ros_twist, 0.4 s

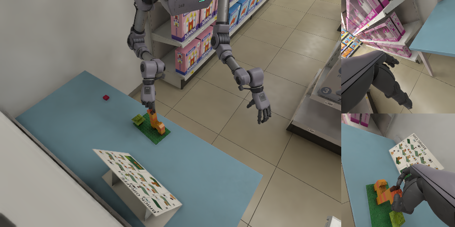R 359 -368 194, 1 -1 -100, 91 -41 2, 12, tips 16 27 109, 23 66 110, 5 43 74, -11 40 66, -27 38 59. L 621 140 163, 0 0 -100, -100 0 0, 96, tips 15 12 123, 26 -105 124, 5 -106 125, -16 -106 122, -40 -102 103. Base. Camera 1127 -544 1121, -58 21 -79, 39 92 -4

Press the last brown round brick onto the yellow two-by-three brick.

right_twist: {linear: {x: 0.022, y: -0.044, z: 0.065}, angular: {x: 0.00, y: 0.00, z: 0.23}}
right_gripper: {position: 0.036}
right_thumb: {thumb_x: 0.000, thumb_y: -0.035, thumb_z: 0.021}
right_index: {index_x: 0.002, index_y: 0.034, index_z: 0.019}
right_middle: {middle_x: 0.000, middle_y: 0.000, middle_z: 0.000}
right_ring: {ring_x: 0.000, ring_y: 0.000, ring_z: 0.000}
right_little: {little_x: 0.000, little_y: 0.000, little_z: 0.000}
left_twist: {linear: {x: 0.000, y: 0.000, z: 0.000}, angular: {x: 0.00, y: 0.00, z: 0.00}}
left_gripper: {position: 0.096}
left_thumb: {thumb_x: 0.000, thumb_y: 0.000, thumb_z: 0.000}
left_index: {index_x: 0.000, index_y: 0.000, index_z: 0.000}
left_middle: {middle_x: 0.000, middle_y: 0.000, middle_z: 0.000}
left_ring: {ring_x: 0.000, ring_y: 0.000, ring_z: 0.000}
left_little: {little_x: 0.000, little_y: 0.000, little_z: 0.000}
cmd_vel: {linear: {x: 0.000, y: 0.000}, angular: {z: 0.000}}
